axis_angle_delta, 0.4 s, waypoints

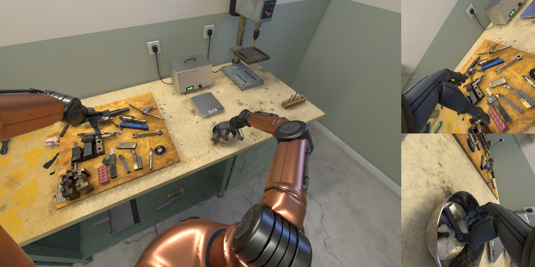R 563 -424 13, 19 -16 -97, 64 76 0, 29, tips 13 19 104, 18 60 105, 3 59 105, -10 60 102. L 583 135 313, 0 0 -100, -100 0 0, 81, tips 13 10 103, 18 -89 104, 3 -89 105, -11 -90 102. Camera 50 -33 776, 57 -27 -77, -43 -90 0

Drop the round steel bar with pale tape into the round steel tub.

right position: 0.1 1.3 6.5; rotation: 0.05 0.25 0.97 0.7; gripper: 2.8; thumb: 0.0 0.0 0.0; index: 0.0 0.0 0.0; middle: 0.0 0.1 0.0; ring: 0.0 0.0 0.0
left position: 0.0 0.0 0.0
